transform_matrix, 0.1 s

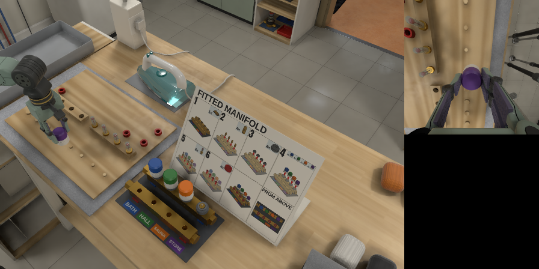R 524 23 112, 0 0 -100, -100 -1 0, 40. Base. Camera 260 -825 981, 48 43 -76, 65 -76 -1
matrix: 0.011 -1.000 0.002 0.524 -1.000 -0.011 0.002 0.023 -0.002 -0.002 -1.000 0.112; gripper: 0.040
base: 0.000 0.000 0.000

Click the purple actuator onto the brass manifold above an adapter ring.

matrix: 0.009 -1.000 0.004 0.536 -1.000 -0.009 -0.004 -0.028 0.004 -0.004 -1.000 0.136; gripper: 0.031
